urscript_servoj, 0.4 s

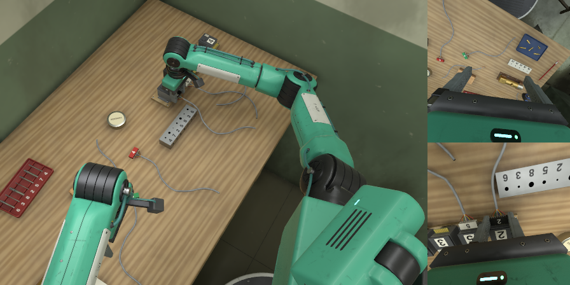R joints 29 64 -21 83 65 -97 18, 550 -608 44, 0 -1 -100, 26 97 -1, 37. L joints 105 13 -84 97 -75 97 -94, 499 -48 315, 0 0 -100, 0 100 0, 110. Torso joints 659. Base. Camera 276 192 1184, 8 -50 -86, -96 -26 6
servoj([0.5119, 1.1133, -0.3735, 1.4514, 1.1422, -1.6881, 0.3155]) # right
rq_move(168) # right
servoj([1.8291, 0.2225, -1.4604, 1.6972, -1.3008, 1.7011, -1.6352]) # left
rq_move(0) # left
set_torso([0.659])
set_base([0.000, 0.000, 0.0000])

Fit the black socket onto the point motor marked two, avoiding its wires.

servoj([0.5094, 1.1151, -0.3721, 1.4517, 1.1447, -1.6887, 0.3146]) # right
rq_move(123) # right
servoj([1.8284, 0.2220, -1.4610, 1.6955, -1.3013, 1.7010, -1.6367]) # left
set_base([0.000, 0.000, -0.0004])
